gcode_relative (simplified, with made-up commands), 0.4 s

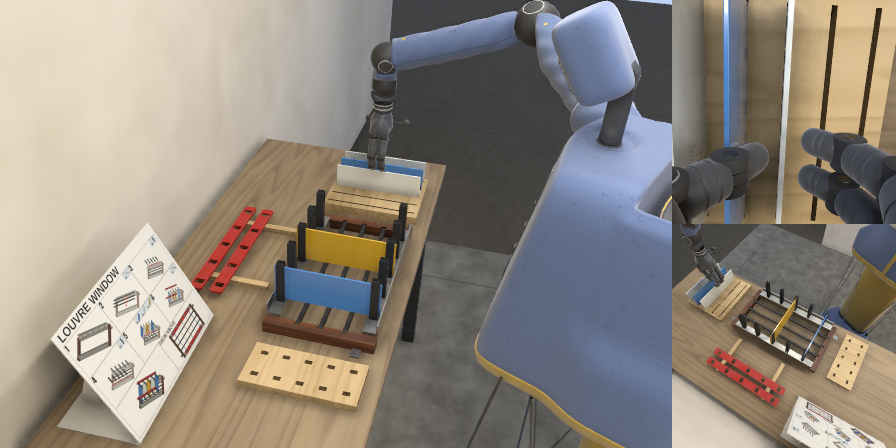R 860 -499 138, 0 0 -100, -39 92 0, 23, tips 0 -23 176, 15 22 178, -15 22 178. Base. Camera -242 1155 1213, 51 -66 -55, -78 -62 3

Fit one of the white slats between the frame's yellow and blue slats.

G91 G1 X-0.2 Y-0.3 Z-6.1 A0.0 B0.0 C0.0 S17.1
M100 (thumb) 0.0 4.1 0.0
M100 (index) 0.0 -3.3 0.1
M100 (middle) 0.0 -4.2 0.1
